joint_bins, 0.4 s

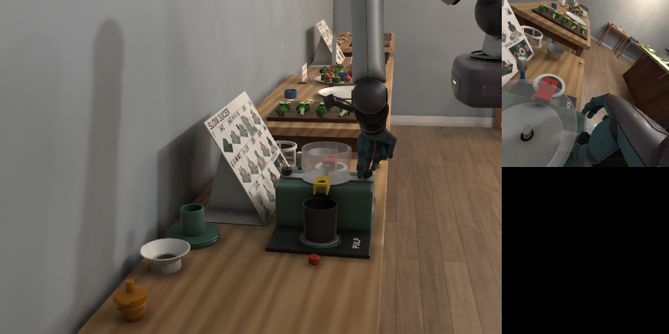R joints -12 61 17 119 111 -51 20, 344 29 145, 13 -4 -99, -29 -96 0, 57, tips 15 11 124, 24 82 125, 6 82 125, -10 40 66, -21 39 60. Torso joints 840. Base. Camera 275 1449 603, 23 -92 -30, -97 -24 -3

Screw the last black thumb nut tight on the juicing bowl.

130 126 122 139 118 136 137 124 128 129 128 128 128 128 128 128 128 128 128 128 128 128 128 128 128 128 128
